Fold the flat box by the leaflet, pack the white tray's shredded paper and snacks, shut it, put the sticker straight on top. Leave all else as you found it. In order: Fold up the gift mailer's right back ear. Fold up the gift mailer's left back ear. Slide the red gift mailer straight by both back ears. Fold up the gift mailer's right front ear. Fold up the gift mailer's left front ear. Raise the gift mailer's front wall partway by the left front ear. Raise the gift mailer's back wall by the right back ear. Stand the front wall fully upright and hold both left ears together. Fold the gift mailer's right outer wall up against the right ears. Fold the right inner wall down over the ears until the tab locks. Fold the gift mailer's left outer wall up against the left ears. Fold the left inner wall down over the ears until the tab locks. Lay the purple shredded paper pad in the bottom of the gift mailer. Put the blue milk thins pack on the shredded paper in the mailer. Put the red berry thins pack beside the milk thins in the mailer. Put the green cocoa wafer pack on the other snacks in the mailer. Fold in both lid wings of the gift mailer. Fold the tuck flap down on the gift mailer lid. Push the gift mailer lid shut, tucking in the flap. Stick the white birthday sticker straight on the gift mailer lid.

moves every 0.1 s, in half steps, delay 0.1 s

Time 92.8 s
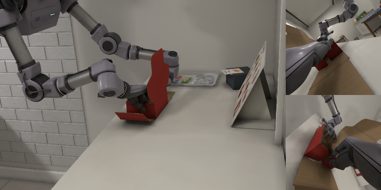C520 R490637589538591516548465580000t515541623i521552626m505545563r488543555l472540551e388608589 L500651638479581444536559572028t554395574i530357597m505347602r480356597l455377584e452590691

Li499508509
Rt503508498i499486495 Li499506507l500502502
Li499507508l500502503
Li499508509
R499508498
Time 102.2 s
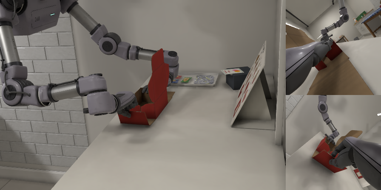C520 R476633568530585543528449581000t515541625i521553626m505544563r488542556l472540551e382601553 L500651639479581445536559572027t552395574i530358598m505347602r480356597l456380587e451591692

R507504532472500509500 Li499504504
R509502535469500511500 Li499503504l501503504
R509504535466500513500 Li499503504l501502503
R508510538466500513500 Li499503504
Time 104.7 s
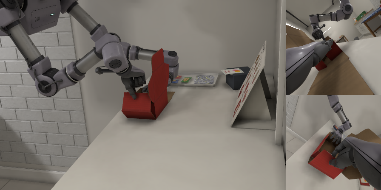C520 R482621585517598504533490594000t515540625i521553626m505545562r488543555l472540551e401604589 L500651638480581444536559572028t553396574i530358598m505347602r480356597l456380587e451591692

Rt500501500i500499500 Li499502503
Rt500499500i500501500 Ll501502502
Lt499500500i499503504l501502503
Rt500500499i500500499 Li499504505
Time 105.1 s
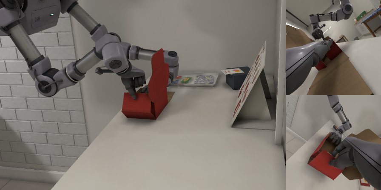C520 R482622585517598505532490594000t514537625i521555626m505545562r488543555l472540551e401604589 L500651639479581445536559572028t552395574i530356596m505347602r480356597l456380586e451591692

Rt501500500i500501500 Lt500501500i499505506l501501503
Rt501496500i501505500m500500501 Lt499500500i499505506l501503504
Rt501492499i501509499m500499505r500498505l500499504 Lt497499500i499505506
Rt500490499i501510500m500498507r500499505 Lt498499500i499505506
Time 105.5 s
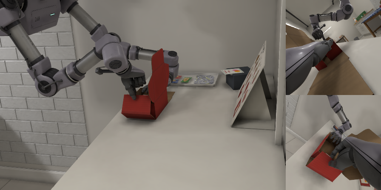C520 R482622585517598505532490594002t515535625i521558626m505545563r488543556l472540551e401604589 L500651639480581444536559572028t552396574i530357597m505347602r480356597l456377584e451591692

Rt500490499i501510500m500498507r500499505l500499504 Lt497499500i499505506l501504505
Rt500492500i501508500m500500506r500499505l500499504 Li499505506
Rm500500505r500499505l500499504 Li499506507
Ri500502500r500499504l500499503 Li499506506l501504505
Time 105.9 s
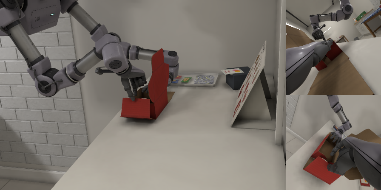C520 R482622585517598505532490594018t515523624i522570625m505543572r489541563l473539557e401604589 L500651639480581444536559572028t551395574i530356596m505347602r480356597l456377585e451591692

Rl500499502 Li499506506l501504504
Li499505506l501505505
R498498501 Li499504505
R498492504503500501500 Li499504505
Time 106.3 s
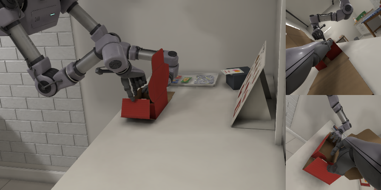C520 R482622585517598505532490594020t515522624i523571625m505543574r489540566l473538559e401604589 L500651639480581444536559572028t551395574i530356597m505347602r480356597l456379586e451591692

R498486504506500498500 Li499506506l501504504
R494482494512500497500 Li499506506l501503503
R489482481522500493500 Li499505506
R485484469529500490500 Li499505506l501502503
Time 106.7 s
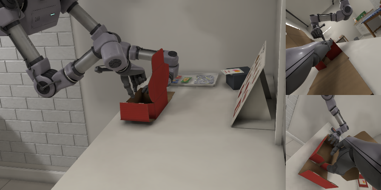C520 R482618586519598511532483593020t515522624i523571625m505543574r489540566l473538559e400604586 L500651639479581445536559572027t551395574i530358598m505347602r480356597l456379586e451591692

R481486464534500490500 Li499505506
R481490460534500490500
R478498452532500491500 Li499505506
R475506444531500489500 Lt498499499i499505506
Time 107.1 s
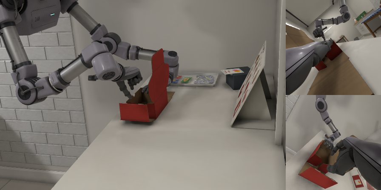C520 R479615579526591533529460587020t515522624i523571625m505543574r489540566l473538559e390604566 L500651639479581444536559572028t551395574i530357597m505347602r480356597l456378585e451591692

R472516432533500488500 Li499505506
R476528435531502489500 Li499506507l501503504
R480544444529502490500 Li499506507
R485564467526500492500 Li499506507
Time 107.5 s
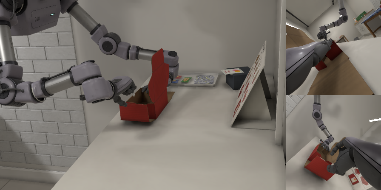C520 R475619566533579552526439575020t515522624i523571625m505543574r489540566l473538559e380598547 L500651639479580444536559572027t551394573i530356596m505347602r480356597l456378585e451591692

R492582488522500493500 Li499506507
R497570502516500494500
R496536505 Lt498500501i499506506l501503504
Li498507507
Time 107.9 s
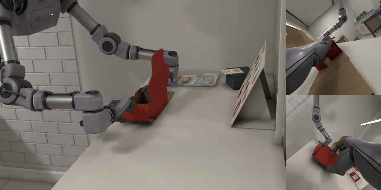C520 R474632564537568563523428565020t515522624i523571625m505543574r489540566l473538559e382598548 L500651639480581444536559572027t550394573i530356596m505347602r480356597l456377585e451591692

Li499506506l501504505
Li499505505
R497502502 Li499504505l502506507
R503514515 Li499504504l502507507
R508526531 Li499503504
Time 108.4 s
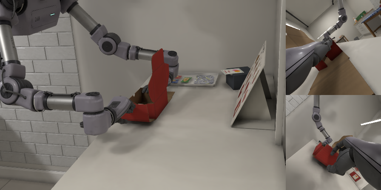C520 R474633565537569562523428566020t515522624i523571625m505543574r489540566l473538559e383598549 L500651638480581444536559572027t550395574i530358598m505347602r480356597l456377585e451591692

R513530537501498502500 Li499503504l501504504
R512526536 Li499503504
R508520531502500499500 Li499505505l501502502
R505514526502500499500 Li499505506l501502503
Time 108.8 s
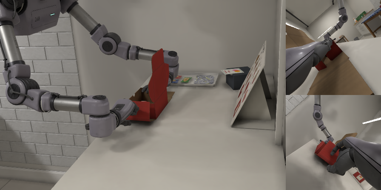C520 R477639572536568563522428565020t515522624i523570625m505543574r489540566l473538559e387600555 L500651639479581445536559572028t550395574i530356596m505347602r480356597l456379586e451591692

R502506518504500499500 Li499505505
R501500512 Li499504505l501502503
R499494506502500499500 Li499505506
R499486506 Li499504505
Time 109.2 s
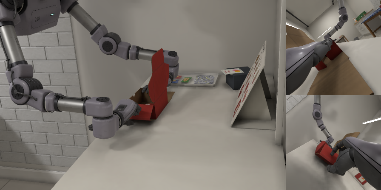C520 R479639576537567565522426564020t515522624i523570625m505543574r489540566l473538559e388601557 L500651639480581444536559572027t550395574i530357597m505347602r480356597l456378585e451591692

R499482510498500501500 Li499505506
R500482514497500502500 Li499505506
R503480519497500502500 Li499506506
R504480521496500501500i500501500 Li499506507
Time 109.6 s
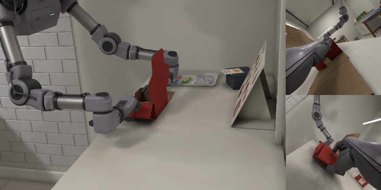C520 R479636578536567564522427564020t515522624i523570625m505543574r489540566l473538559e387602558 L500651639479581444536559572028t550395574i530356596m505347602r480356597l456378585e451591692

R506476530t500501500 Lt499499500i499506506
R509472539 Li499505505
R513474544 Li499505506l501504505
R513478544 Lt501501499i499504505
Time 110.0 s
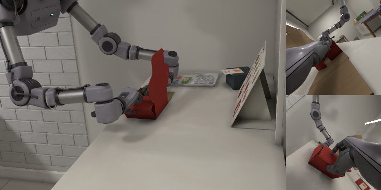C520 R481630584536569563522428566021t515521624i523571625m505543574r489540566l473538559e386603562 L500651639479581444536559572026t550394574i530358598m505347602r480356597l456378585e451591692

R507490536i500499500 Li499504505
R504502524 Lt503501500i499505505
R500510514497500502500t501502500 Lt500500501i499505505
R499512510493500504500t501502500 Li499504505l501504505
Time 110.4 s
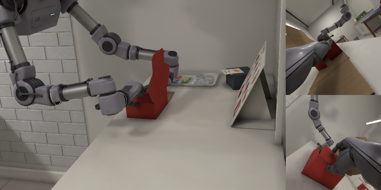C520 R484628591536569563522428566021t515521624i523571625m505543574r489540566l473538559e387605567 L500651638480581444536559572027t551395574i530357598m505347602r480356597l456377585e451591692

R498508508 Li499503504
Lt499500500i499503504l501504504
R497504502 Lt500500499i499504505l501504504
Li499504505l501504504
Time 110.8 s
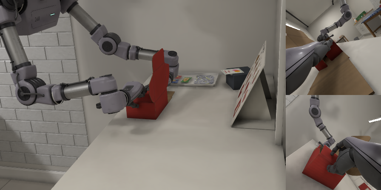C520 R484629592535571561523431568020t515522624i523570625m505543574r489540566l473538559e388605569 L500651638480580444536559572028t551395575i530357597m505347602r480356597l456377585e451591692

Rt501502500 Li499505505l501504504
Li499505506l501504505
Li499505506l501504505
R498504504496500501500t501501500i500498500 Li499505506
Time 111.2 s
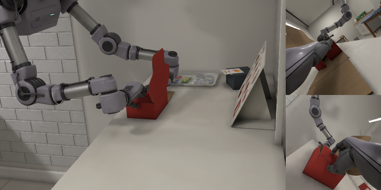C520 R484629592535571561523431568020t515522624i523570625m505543574r489540566l473538559e388605569 L500651638479581444536559572028t552395574i530356596m505347602r480356597l456378586e451591692

R501510504484496508500t501500500i499496500 Li499506506l501504504
R502516506476492514500i500495500 Li499505506
R501516504473492518500t500504499i500497499 Lt500500501i499505505
R499516503470494520500t500509498i500494498m500500499r500500499l500500499 Li499505505l501503503
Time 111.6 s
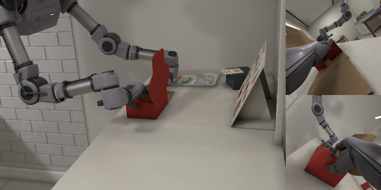C520 R485631593530579554525439575019t515522624i522569626m505543574r489540566l473538559e391605572 L500651638480581444536559572028t552395574i530357597m505347602r480356597l456379586e451591692

R498520501467496519500t500509498i500493498m500500498r500500498 Lt499500501i499506506l501502503
R498518501467496519500t500505500l500500498 Lt499500500i499505506
R497516499473496518500m500500498 Lt498500500i499504505
R498512497484496513500r500500499 Lt497499500i499504505
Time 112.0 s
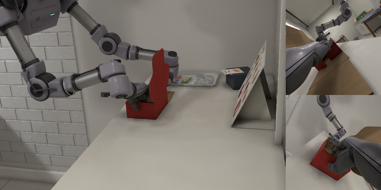C520 R485635592516592536529461587011t515529623i522565624m505543572r489540564l473538558e398604580 L500651638480581445536559572027t552395575i530358597m505347602r480356597l456378585e451591692

R496512493493498507500t500504499i499495499 Li499505506
R493508493t500506499i499493499m500500499r500500499l500500499 Li499505506
R493506493498500501500t500506498i499492498m500500499r500500499l500501499 Li499505506
Rt501506498i500492498m500500499 Lt499499499i499506507l501504505
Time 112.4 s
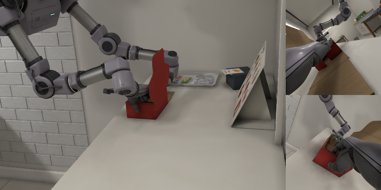C520 R484636591510595530530469590006t515532623i522562624m505543571r489540563l473538557e400603582 L500651639480581445536559572028t551395575i530356596m505347602r480356597l456378585e451591692

Rt501506499i499491498m500500499r500500499 Li498506507
Rt501506499m500500499l500500499 Li498506507
Rt500507498i499492497m500500499r500501499 Li498506507
Rt500509497i499491497m500500499 L496502501500500500500t500501500i498506507
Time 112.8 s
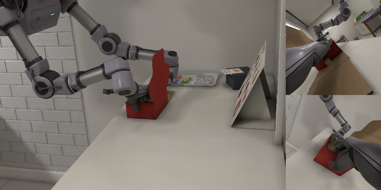C520 R484637591510595529530469590000t516537622i521556623m505543570r489540562l473538556e400603581 L500651638480581444536559572027t551394574i530356596m505347602r480356597l456377585e451591692

Rt501510497i499490496r500500499l500500499 Li498507507
Rt501511497i499489496m500500499r500500499 Lt501501500i499505505l501503504
Rt502512496i499487495 L497508499i499504504l501503503
Rt502514495i499485494m500500499 Lt501500501i499502502l501503502
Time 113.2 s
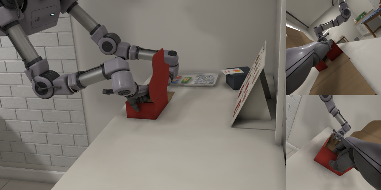C520 R484637591510595529530469590000t515539622i521556624m505543568r488541561l473538555e400603581 L500650638480580443537560571026t552395574i530361602m505347602r480356597l456380588e451591692

Rt502515494i498484493r500500499 L494510502t501500501i499501502l501502502
R498502501t503517493i499483492m500500499l500501499 L489522502508498504500i499501501l501501501
R499502503t503518493i499482492 L483532504511498505500t499500500i499501501l500500499
Rt503519492i499481491m500501499 L483532504509498503500t498500500i499502502l500500499
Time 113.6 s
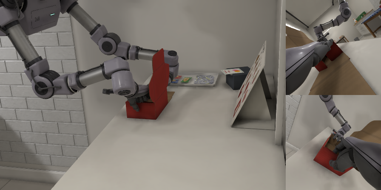C520 R484637591510595529530469590000t515539622i521555624m505544568r488541560l473539554e400603581 L500650638479580444536559572027t553395575i530358599m505347602r480356597l456381588e451591692

Li499502502l500501501
Rt502521491i498480490m500500499r500501499l500500499 Lt497499500i499504505l500499500
Rt502522490i498479489m500500499 Li499504505l500500501
Rt503523489i498478488 Li499504505l501502503
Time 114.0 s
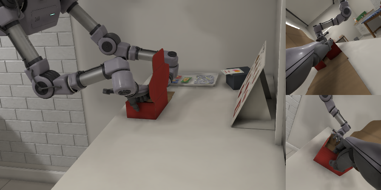C520 R484637591509595529530469590000t515539622i521554624m505544566r488542559l472539553e400603582 L500651638479581445535559573029t552395575i531355594m505347602r480356597l455375581e451591692

Rt503524489i498477488m500500499r500500499 Li499505507
R498506501t503525489i498476487m500500499l500500499 Li499505507l501504505
R497510502t503523490i498477488m500501498r500501498l500501499 Lt497499499i498507509l501504505
R495514503t502520492i498480490m500501498l500501499 L488524503507498500500i498508510l501504506
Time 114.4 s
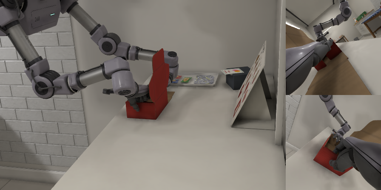C520 R484637591509595529530469590000t515539622i521554624m505544565r488542558l472539553e400603582 L500651638478581445535559573030t552395575i531352591m505347602r480356597l455375582e451591692

R493518504t502518493i498482491r500501498l500501499 Li498509511l501504506
R492522506t502516494i499483492m500500499 Li498509510l502505507
R492526506t502514494i499484492 Lt498499500i498509510l502508510
R491528508t502513495 Li498509510l502509510
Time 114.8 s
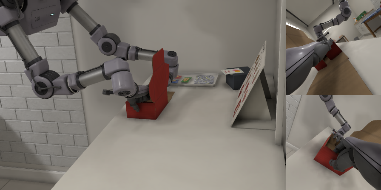C520 R484637590510595529530469590000t515540622i521556624m505545563r488543556l472540551e400604582 L500651638480581445536559573028t552395574i530356595m505347602r480356597l455375581e450592692

R488532508t502512496i499484493 Li498508509l502509510
R487534509 Lt497499501i498508509
Ri499485494 Li498508509
L483528504t499500501i498508509
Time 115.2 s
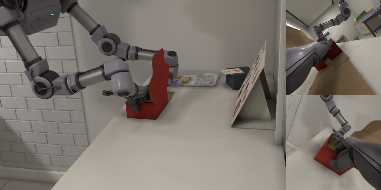C520 R484638590511595529529469591000t515540622i521556624m505546562r488543556l472540551e399604582 L500651638480581444536559572028t552395574i530357597m505347602r480356597l456379586e450592692

Rt502512496i499486494 Lt498500500i498508509
Rt501512496 Li498509509
Rm500499501 Lt500501500i498509509l501505505
R487538509 Lt499500500i498509509
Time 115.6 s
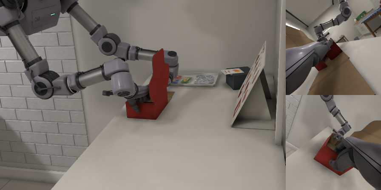C520 R484638590511595529529469591000t515539622i521555624m505546562r488543556l472540551e399604582 L500651638480581444536559572028t552395575i530357597m505347602r480356597l456379586e450592692

R484542508 Lt498499500i498508508l501504505
R484542508 Lt498499500i498506507l501505505
Lt497499500i498506507l501504505
Li498506507
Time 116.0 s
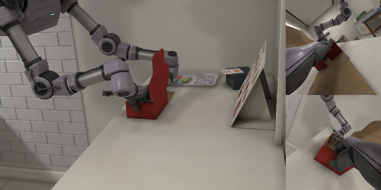C520 R484638590512595529529469591000t515539622i521555624m505547561r488543556l472540551e399604582 L500651638480581444536559572028t553395575i530358598m505347602r480356597l456379586e450592692

Li498507508
Lt497499500i498508508
R484544508 Li498508509
R482548509 Li498508508
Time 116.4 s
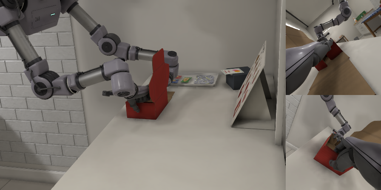C520 R484638590512595529529469591000t515539622i521555624m505547561r488543556l472540551e399604582 L500651638480581444536559572028t552395575i530357597m505347602r480356597l456378585e450592692

R482550509 Li498507508
Li498507508
Lt497499499i498507507
Li498508509
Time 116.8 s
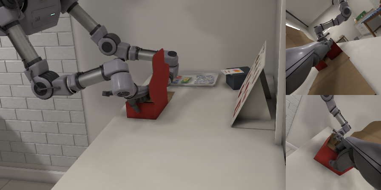C520 R484638590513595529529469591000t515539622i521555624m505547561r488543556l472540551e399604582 L500651638480581444536559572028t552395574i530357597m505347602r480356597l456378585e450592692

Li498507508
Rt502516494i499483492 Li498507508
Rt504528487i498472484m500498502r500500501 Li498508509
R482548509t504531483i497469480 Lt497499501i498508509
Rt504532483 Li498509509
